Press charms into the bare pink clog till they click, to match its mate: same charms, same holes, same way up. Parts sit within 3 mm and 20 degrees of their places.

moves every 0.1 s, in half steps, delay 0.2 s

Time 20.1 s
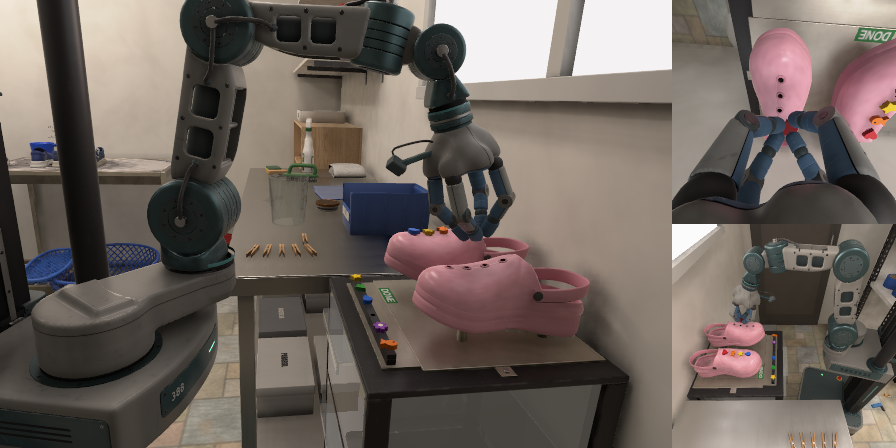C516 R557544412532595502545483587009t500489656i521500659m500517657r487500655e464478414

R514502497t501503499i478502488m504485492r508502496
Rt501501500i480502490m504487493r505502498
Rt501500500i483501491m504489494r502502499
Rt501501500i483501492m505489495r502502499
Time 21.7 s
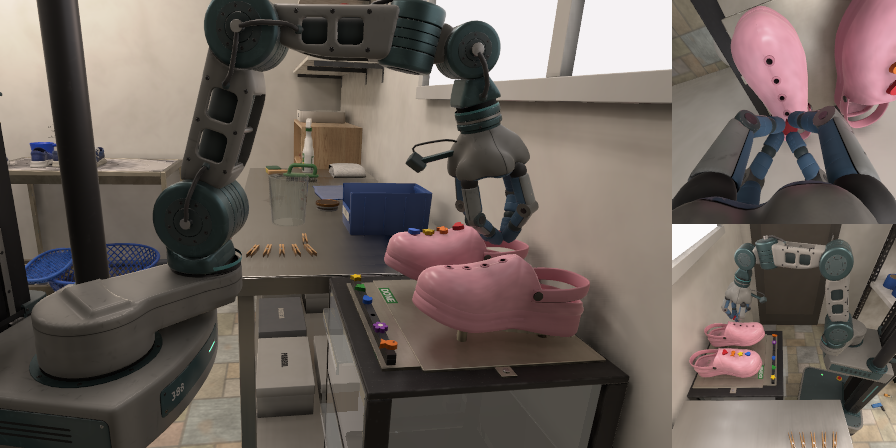C516 R561544409532595504577472558009t500489656i521500658m500517657r487500656e469479412

Rt501500500i483501492m504489495r502504499
Rt501501500i483501492m504489495r502504499
R502506500i483501492m504487494r503504499
R506520499i483501492m504487494r503504499
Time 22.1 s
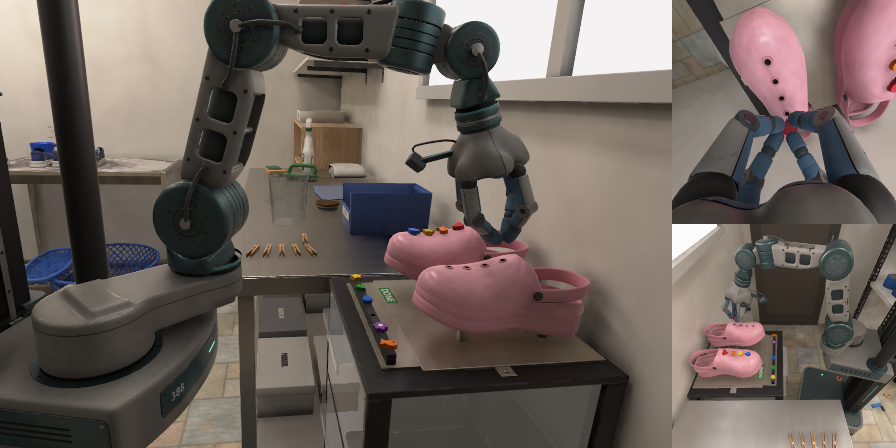C516 R561544409532595504577472558010t500488657i521500659m500518657r487500656e469479412

R508528500t501501499i483501492m504487494r503504499
R508526500t501501499i483501492m504488494r503504498
R506518501t501501499i483501492m504488494r503504498
R506514501t501501500i483501492m504488494r503504499
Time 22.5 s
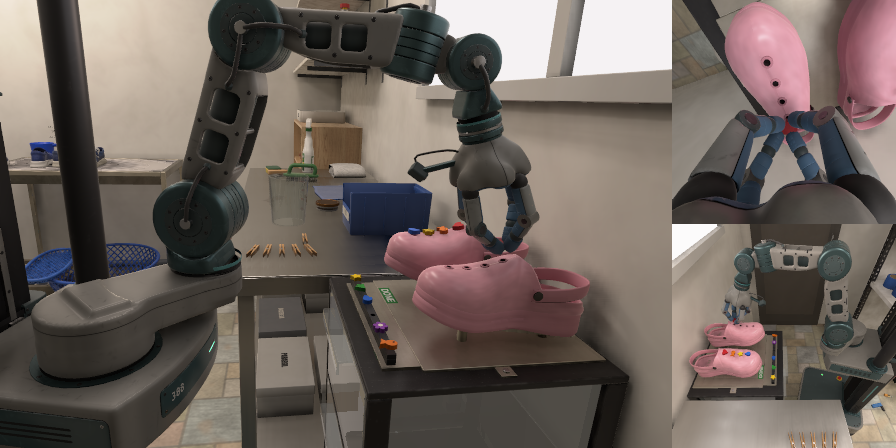C516 R563549409532595504577472558010t500488656i521500659m500517657r487500656e471479412

R504510501t501501500i483501492m504488494r503504499
R502508502t501501500i483501492m504488494r503504499
R502506500t501501499i483501492m504488494r503504498
Rt501501499i483501492m504488494r503504498
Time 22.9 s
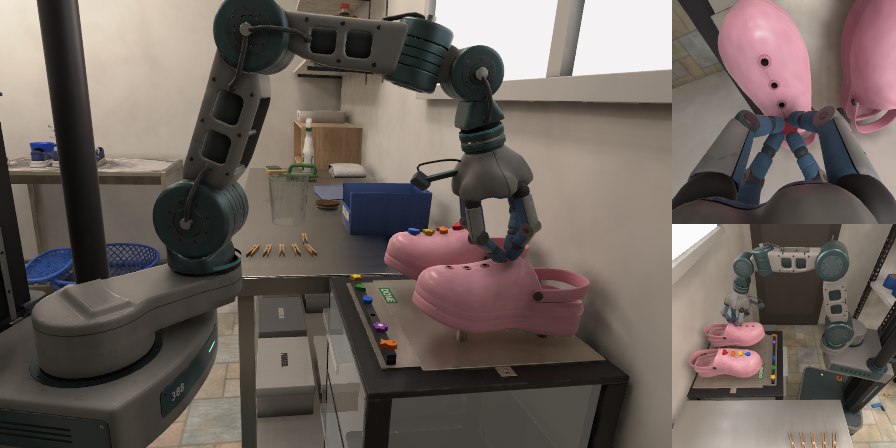C516 R564552410532595504577472558010t500488657i521500659m500517657r487500656e472480412

R500504500t501501499i483501492m504488494r503504498
R500502500t501501500i483501492m504488494r503504499
Rt501501500i483501492m504489494r503504499
Rt501501500i483501492m504489494r503504499
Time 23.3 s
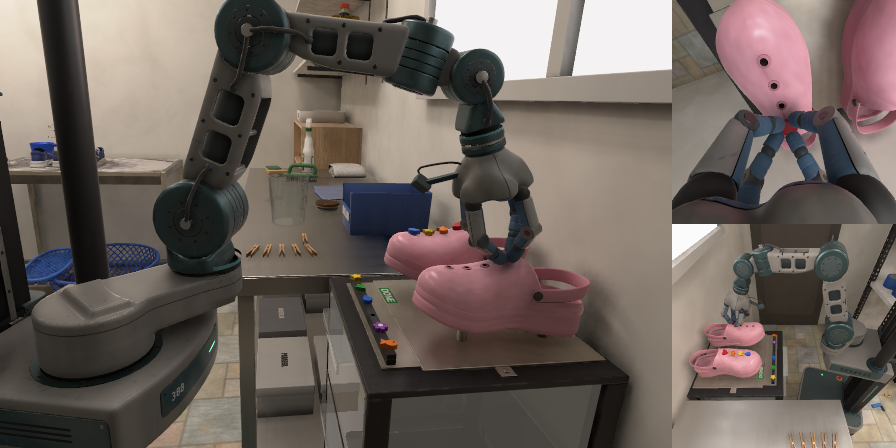C516 R564552410532595504577471558010t500488656i521500659m500517657r487500656e472480412

Rt501501499i483502491m504488494r503504498
Ri487501494m503491496r502503499
Rt501500500i496500498m501497499r501501500
Rt500499500i501500500m500501500r499500500
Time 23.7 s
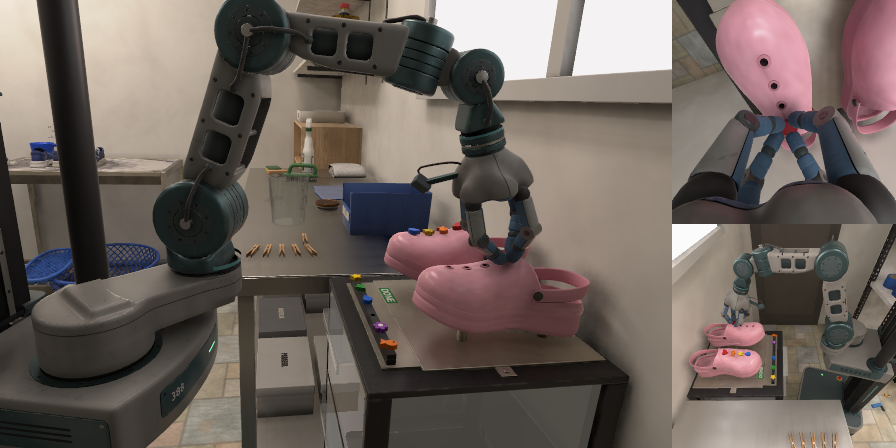C516 R564552410532595504577472558010t500488656i521500658m500518657r487500656e472480412

Rt500496500i503500500m500503500r497500500
Rt500494500i505500500m500505499r494500500
Rt500489501i508500499m500509499r491500501
Rt500491501i508500499m500507500r492500501
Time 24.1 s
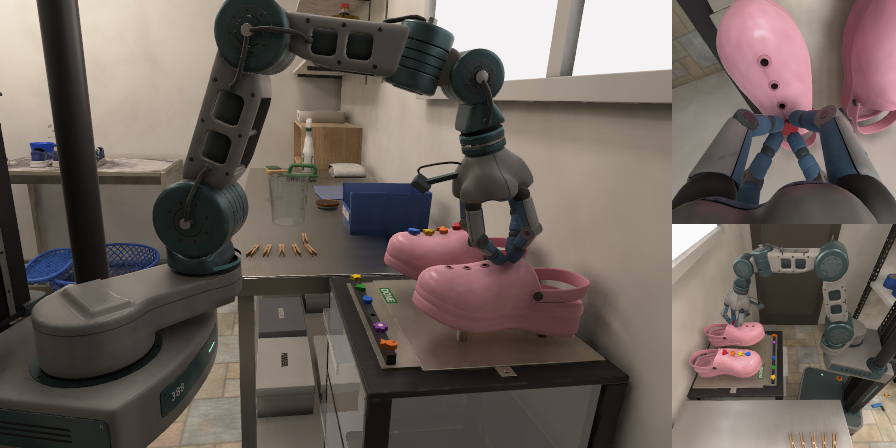C516 R564552410532595504577472558017t500485656i523500658m500521658r484500656e472480412

Ri502500499m500502500r494500501
R500498500t500497500i497500499
R498492498i496500500m500498500
R494484499i497500500
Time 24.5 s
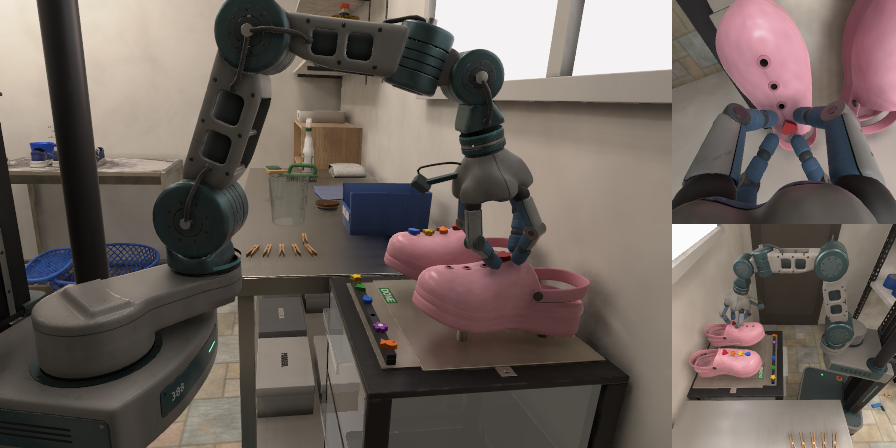C516 R564552410532595504577472558032t500476657i528500657m500526657r476500657e472480412

R492482502
R495486505
hold
hold
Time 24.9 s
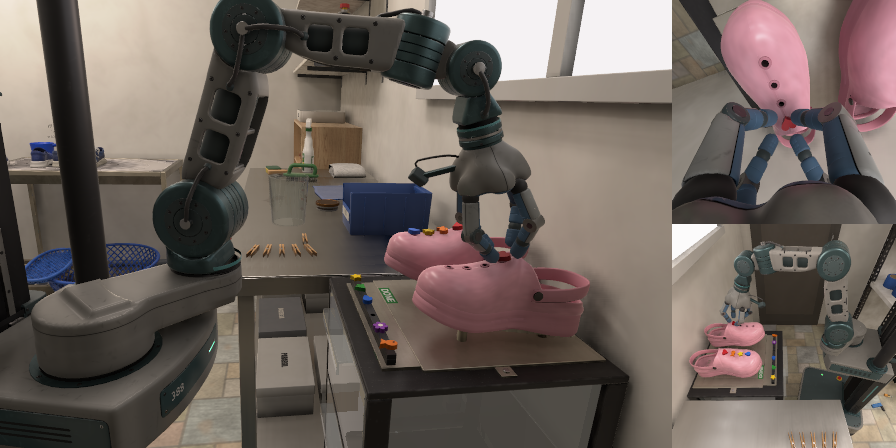C516 R563549410532595504577471558031t500475657i526500657m500525657r475500657e470479412

hold
R498500502504514501500t500504500i495500500m500496500r505500500
R499500506511530502500
R499500506517546503500t500504500i495500500m500496500
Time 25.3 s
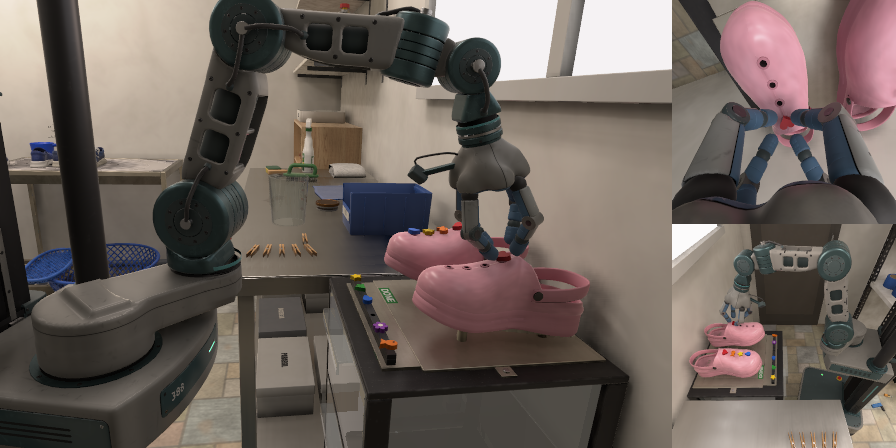C516 R563549410532595504579471554030t500476657i525500657m500524657r476500657e470479412

R500500502519554502500t500504500i495500500m500495500r505500500
R500500500513538501500t500504500i495500500r505500500
Rt500504500i495500500m500495500r505500500
R502504500t500504500i495500500m500495500r505500500
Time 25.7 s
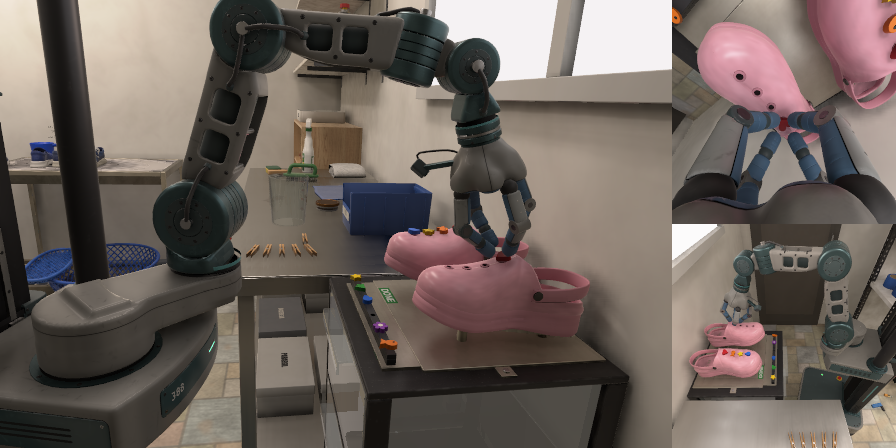C516 R563549411532595504592468523019t500481657i518500657m500519657r482500657e470479412

R504508499t500504500i495500500m500495500r505500500
R504512499t500504500i495500500m500495500r505500500
R504514499t500504500i495500500m500495500r505500500
R504516501t500504500i495500500m500495500r505500500
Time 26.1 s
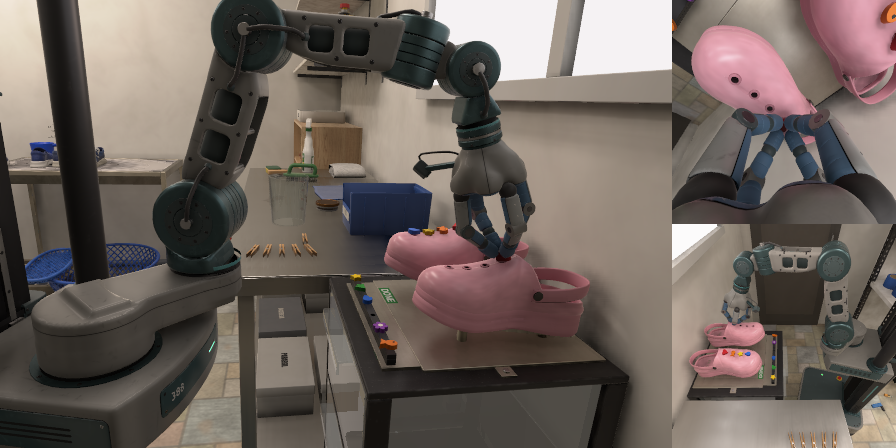C516 R563550411532595504592468523009t500486657i513500658m500514657r488500658e471479412

R506522501t500505500i494500499m500494499r506500499
R509526502494502501500t500505500i493500499m500493499r506500499
R509530504490504502500t500506500
R509530502497500507500t500505498i492500497m500493497r507500497
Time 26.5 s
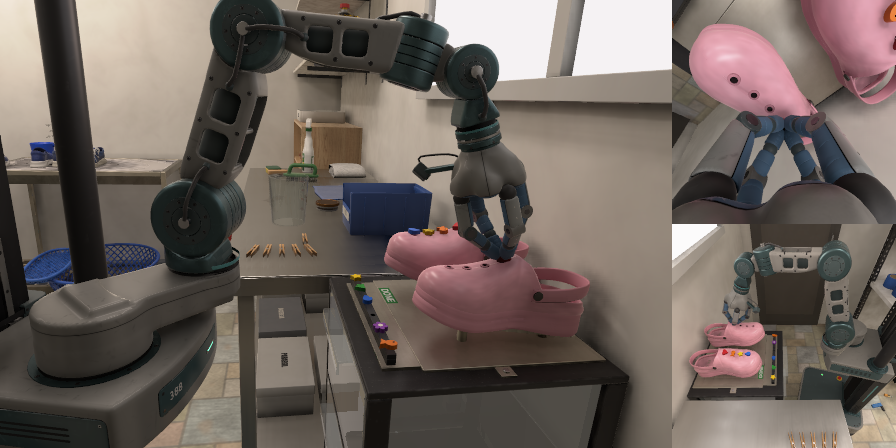C516 R563550411533594503592467523004t500488659i512500659m500512659r489500659e471479413

R512530500507496513500t500509495i486500493m500486493r514500493
R510532498512496508500t500512493i480500489m500481489r520500489
R508532498512496498500t500513493m500480489r520500489
R507532503504498491500i480500489m500481489
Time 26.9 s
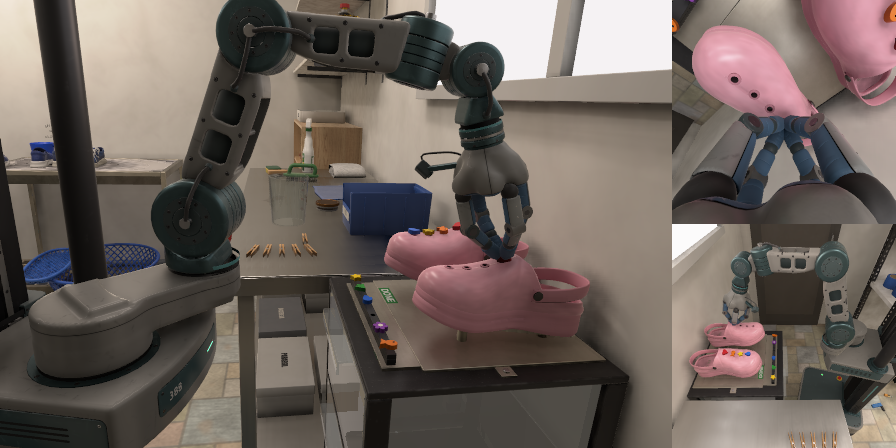C516 R563550411530595505593470523002t500489659i511500659m500510659r489500659e473480411

R507532505496502489500e482502520
hold
hold
R511530502500500502500
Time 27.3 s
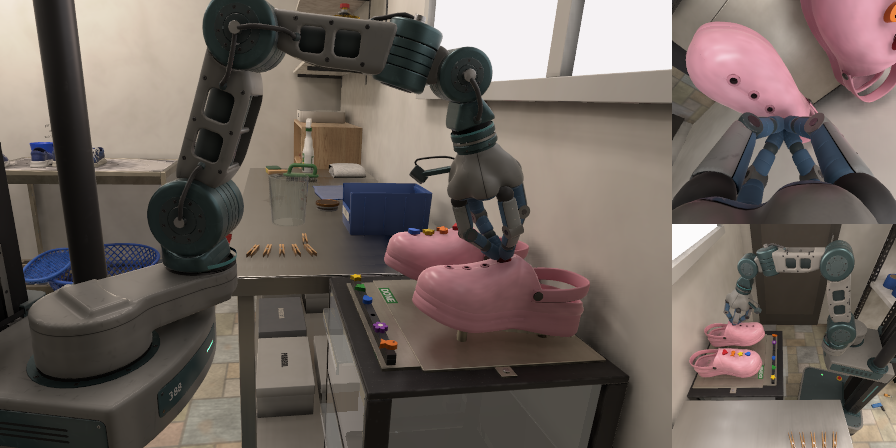C516 R563551411538593505590462522001t500489658i511500659m500509659r489500659e469479413

hold
hold
R504508501
R494488501i481500489
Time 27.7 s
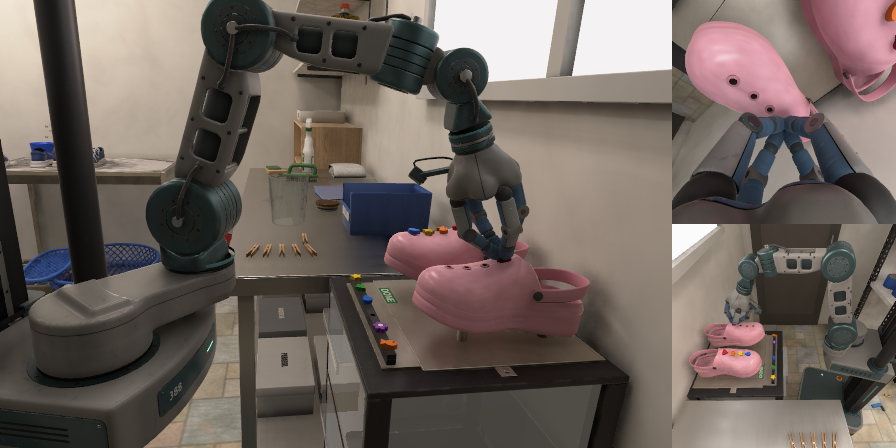C516 R563551411537593505590462522001t500489658i511500659m500509659r489500659e469479413

R471474508496496499500t500506495i488500492m500490492r512500492
R442466518491490498500t500495498i502500497m500503497r498500497
R414476530486480501500t500487500i512500499m500513499r488500499
R401490535482472504500i512500500m500513500r487500500
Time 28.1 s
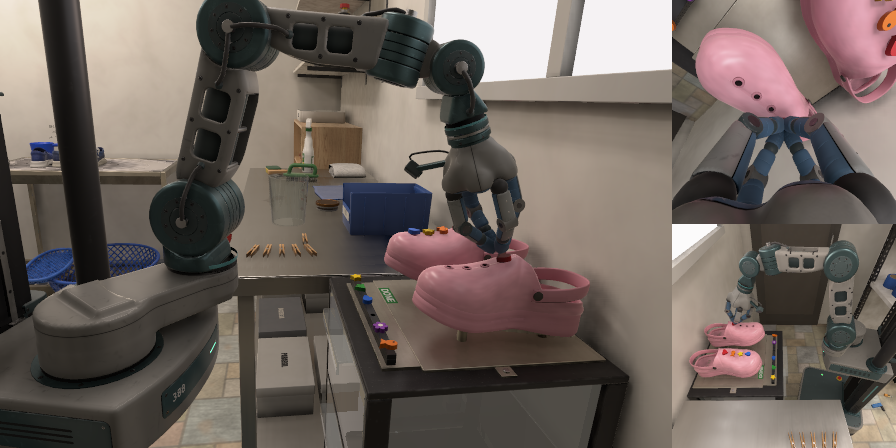C516 R557546413537593504589463526003t500489657i511500658m500511657r489500658e462478415

R394506539482464504500t500492501
R392520539485458505500i505500500r495500500
R398538540487454507500
R406552538489454506500
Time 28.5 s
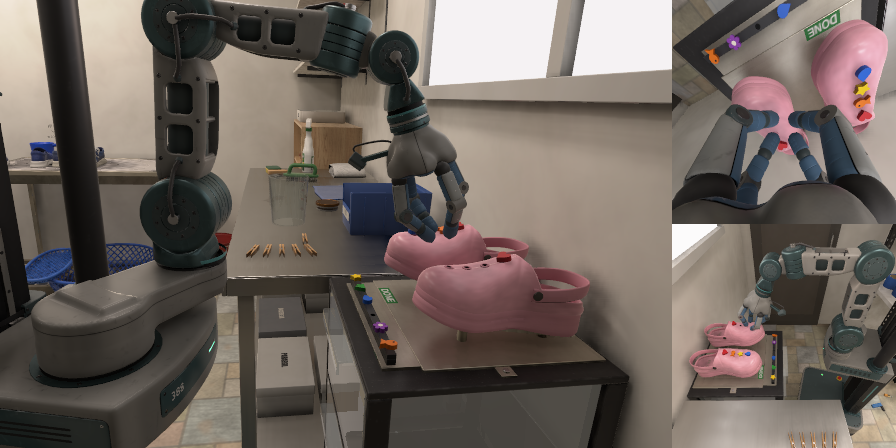C516 R535547421535594502580469552027t500477658i522500658m500523657r477500658e441476420

R416568536491458506500
R429580531493462506500e468500511
R452586522495472505500
R472580514495482505500
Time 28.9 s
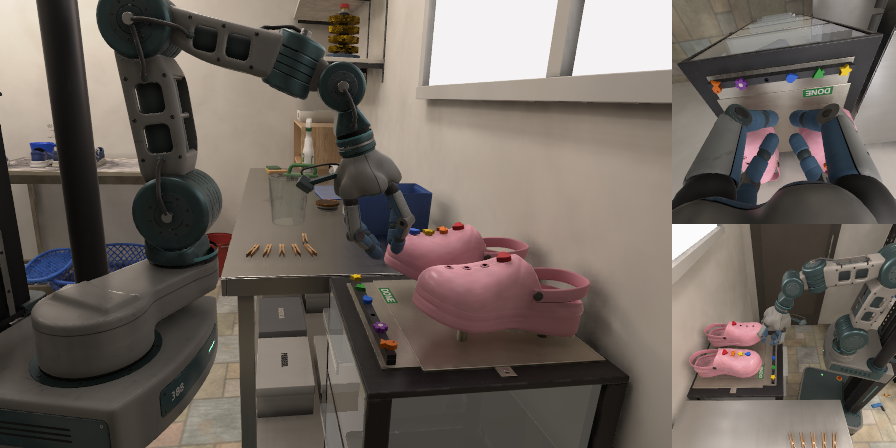C516 R517561429530595506561476576028t500477658i523500657m500524658r477500657e429476421

R489564506497490505500
R498544502
R500522502
R500508500
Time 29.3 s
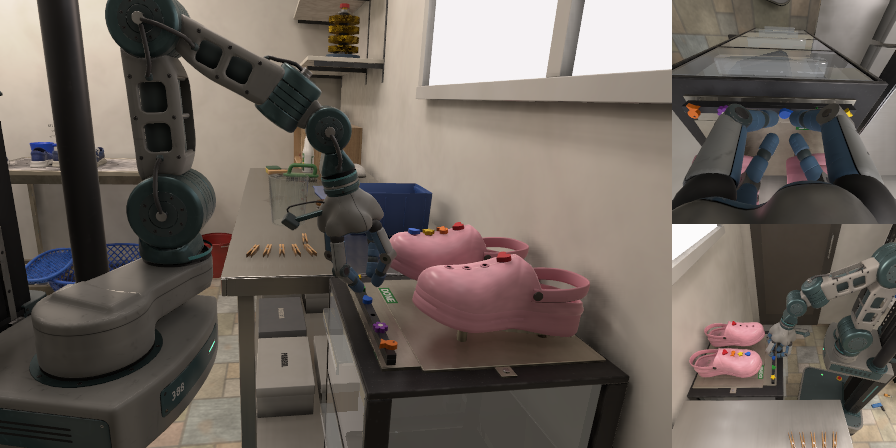C516 R514575431527596506554479582028t500477658i523500657m500524658r477500657e434476422

hold
hold
R509508502497500515500
R513518503492500530500
R517524503492500539500
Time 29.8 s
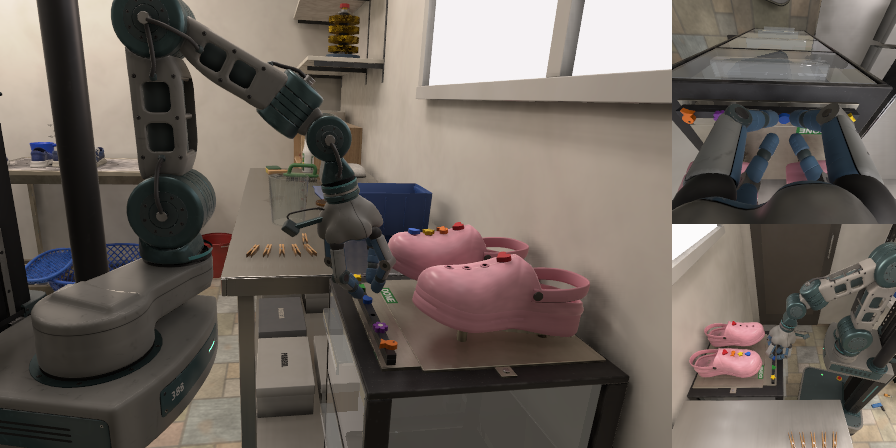C516 R514576431526596506554480582028t500477658i523500657m500524658r477500657e437476422

R511524502491500535500
R504518501494500522500
R502512502t500506500i495500500m500495500r505500500
R500506500
